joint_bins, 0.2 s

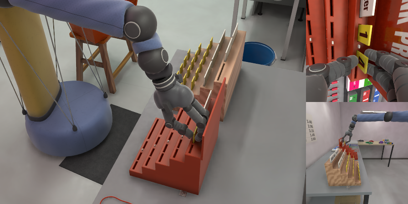R joints 107 65 -116 56 -61 11 94, 875 -887 209, 40 -7 -91, 90 -15 41, 9, tips 0 -9 176, 15 23 179, -15 23 179. Torso joints 732. Base. Camera 938 -1644 1054, -16 71 -69, 98 18 -4

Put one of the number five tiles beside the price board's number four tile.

130 128 129 128 126 128 127 19 128 127 128 128 128 128 128 129 127 128 128 128 128
